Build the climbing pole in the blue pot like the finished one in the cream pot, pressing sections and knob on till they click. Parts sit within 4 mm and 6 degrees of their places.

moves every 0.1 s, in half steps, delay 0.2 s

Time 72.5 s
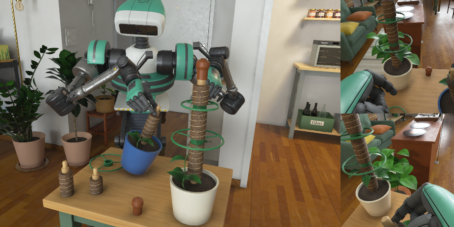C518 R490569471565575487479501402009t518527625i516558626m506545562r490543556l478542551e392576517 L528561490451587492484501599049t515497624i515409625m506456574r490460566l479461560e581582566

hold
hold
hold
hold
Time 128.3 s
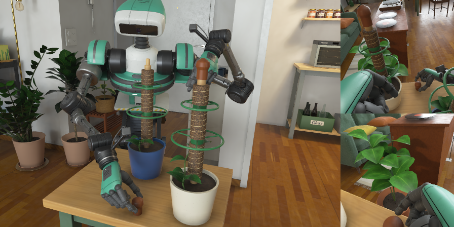C518 R481621415567574492488501401031t515514624i515576625m506544574r490540566l479539560e406579516 L519546474452588500500499600042t515493625i515414626m507457574r490460566l479461560e583563546

Rt500504500i500496500
Rt500504500i500495500
Rt500504500i499495500
Rt500504500i499495500
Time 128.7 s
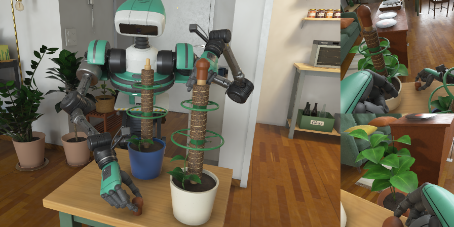C518 R480621415567574493488501401024t515518624i516571625m506544574r490540566l479539560e406579516 L519546474452588500500499600042t515493625i515414626m507457574r490460566l479461560e583563546

Rt500505500i499500500
Rt500504499i501496499
Rt500509498i501491497m500500497r500500497l500500498
Rt501512497i502485496l501500497
R500496500i502487497m500500497r500500497
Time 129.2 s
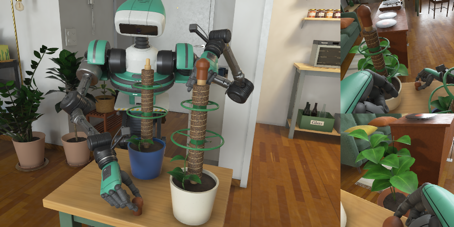C518 R480620415567574493488501401020t515521625i515569626m506544574r490540566l479539560e406579516 L519546474452588500500499600042t515493625i515414626m507457574r490460566l479461560e583563546

R500482500t501513498m500500497r500500497l501501497
R500464502m500500497r500500497
R500444506i501488497m500500497l500500498
R501428512500498500500m500500497r500500497l500500498
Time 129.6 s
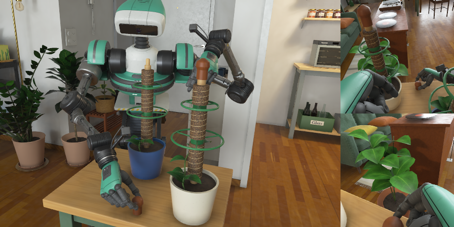C518 R480619415567574493488501401019t515522624i516567625m506544571r490540563l479539557e406579516 L519546474452588500500499600042t515493625i515414626m507457574r490460566l479461560e583563546

R501410520500496500500
R500398528500496500500m500500497r500501497l500501498e464476494
R500392534500496500500e463472492
R500392536500494500500t502513497m500500497r500501498l500501498e467472492
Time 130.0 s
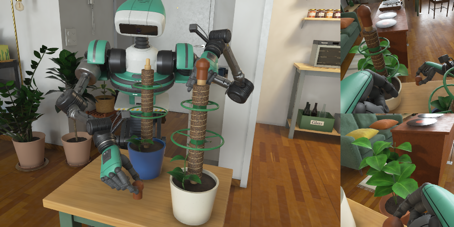C518 R481605418567574493489501401019t514522624i515567625m506544567r490540559l479540554e401576515 L519546474452587500500499600042t515493625i515414626m507457574r490460566l479461560e583563546

R502396538500494500500e475472492
R502394540500494500500
R501392542500494500500m500501499r500501499l500501499
R501396542500492500500
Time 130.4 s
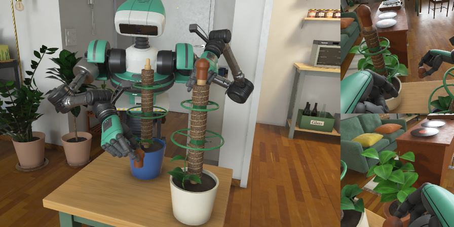C518 R481584425567574495492500400019t515522624i515567625m506544564r490541557l478541552e395571514 L519546474452587501500499600042t515493625i515414626m507457574r490460566l479461560e583563546

R503396542
R501396540502494500500
R501396542502494500500e495454484
R501396544500494500500e497450486
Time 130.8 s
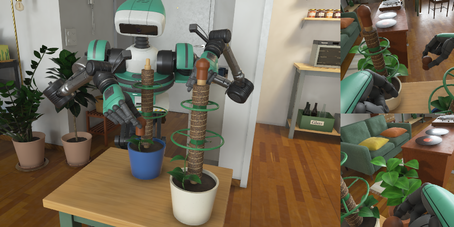C518 R481562434568574497496500400019t515522624i515567625m506545563r490542556l478542551e392565512 L519546474452588500500499600042t515493625i515414626m507457574r490460566l479461560e583563546

R501396544500494500500e501450486
R503394546500494500500
R503400546500494500500
R501400548500494500500
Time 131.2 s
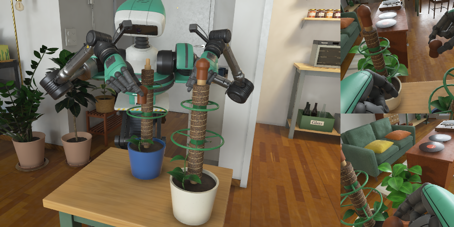C518 R481541442568574500500500400019t515522624i515567625m506545563r490542556l478542551e391555509 L519546474452587500500499600042t515493625i515414626m507457574r490460566l479461560e583563546

R499402554500494500500
R502404560500494500500
R502416568500494500500
R503432574502494500500
